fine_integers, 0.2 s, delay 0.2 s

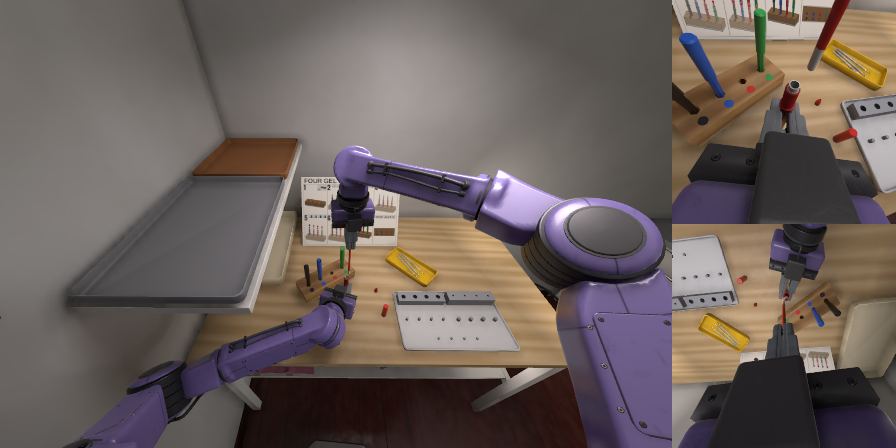R 543 -2 1078, -1 0 -100, -15 99 0, 1. L 545 3 872, 84 -22 -50, -25 -97 0, 11. Base. Camera 134 7 1492, 76 5 -65, 7 -100 0
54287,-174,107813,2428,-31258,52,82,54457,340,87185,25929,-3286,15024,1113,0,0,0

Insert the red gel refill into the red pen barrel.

54261,266,106634,2427,-31320,-65,0,54476,255,87191,25933,-3297,15025,0,1,4,-4
